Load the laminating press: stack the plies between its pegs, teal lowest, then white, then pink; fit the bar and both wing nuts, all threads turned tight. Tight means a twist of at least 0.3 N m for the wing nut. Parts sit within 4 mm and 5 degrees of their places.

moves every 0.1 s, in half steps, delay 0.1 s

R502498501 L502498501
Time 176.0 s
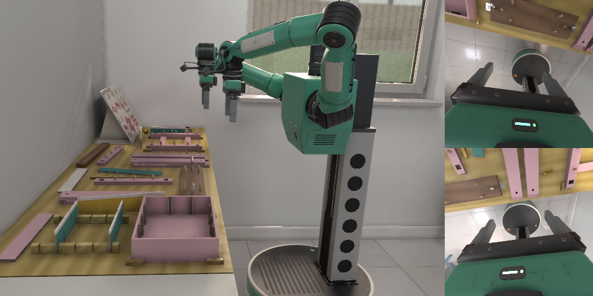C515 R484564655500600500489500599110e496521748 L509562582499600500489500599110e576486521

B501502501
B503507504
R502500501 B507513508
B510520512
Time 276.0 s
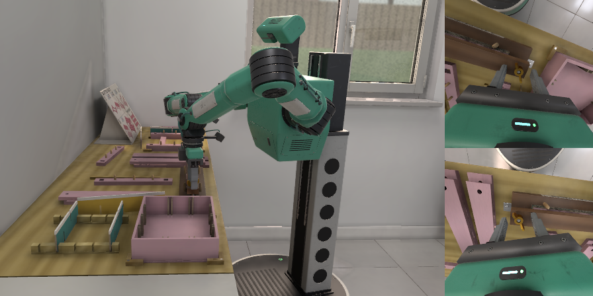C515 R474612628500600500537500407053e448572716 L480611550500600501522501403053e530515483

R502490501e498488501 L502490501
R502478501e494470498 L502478501
R502456501e490448497 L502454501
R502434501e490444497 L503434503
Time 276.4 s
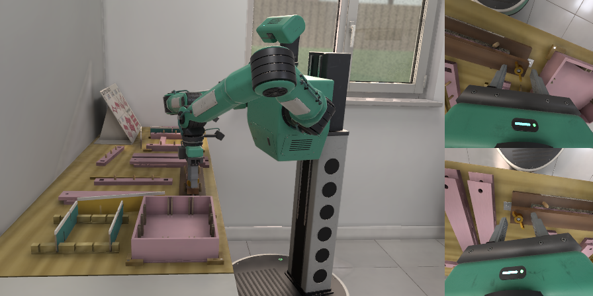C515 R473610628500600500538500407053e447569716 L480609549500600501522501403053e531514482

R502422501e492440498 L503422503
R504424501e495430496 L501424502
R502440501e498438499 L502438501e512486503
R502460501 L502460501e510492501
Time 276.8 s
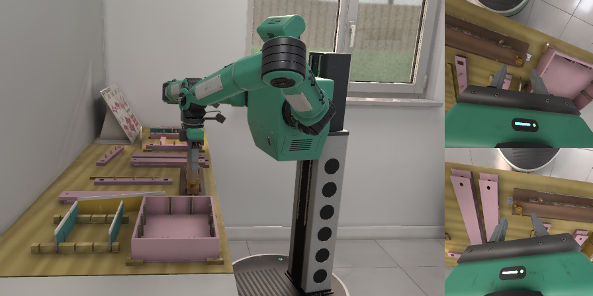C515 R474594628499600500538500407053e445555715 L480594550500600501522500403053e536508482

R501480502 L502480501
hold
hold
R502500501
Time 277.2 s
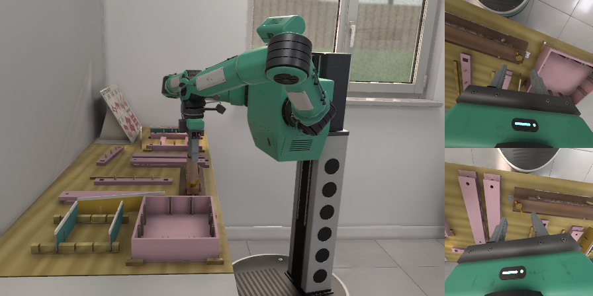C515 R474589628500600500538500407053e445550715 L480589550500600501522500403053e538507482

hold
hold
hold
hold
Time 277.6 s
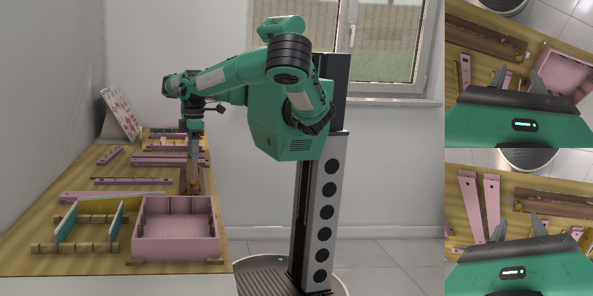C515 R474589628500600500537500407053e445550715 L480589550500600501523500403053e538507482

hold
hold
hold
hold
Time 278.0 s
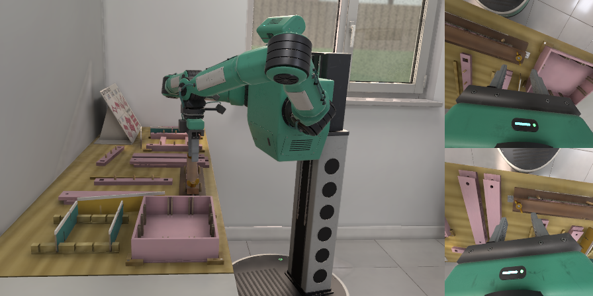C515 R474589628500600500538500407053e445550715 L480589550500600501522500403053e538507482

done
